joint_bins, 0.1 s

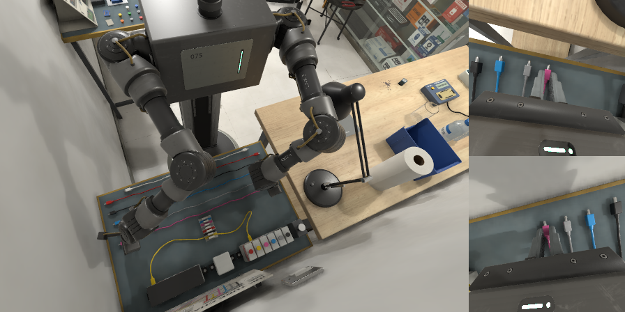R joints 81 -20 120 93 33 -3 107, 497 -462 16, 2 -43 -90, -100 -5 0, 11. L joints 88 -2 -134 89 -71 1 95, 462 178 18, -3 42 -91, 100 6 0, 11. Torso joints 840. Base. Camera 645 -186 1020, -33 22 -92, 32 94 11

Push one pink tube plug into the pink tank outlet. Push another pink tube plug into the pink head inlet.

130 127 127 130 130 128 126 0 130 129 129 130 127 129 129 0 128 128 128 128
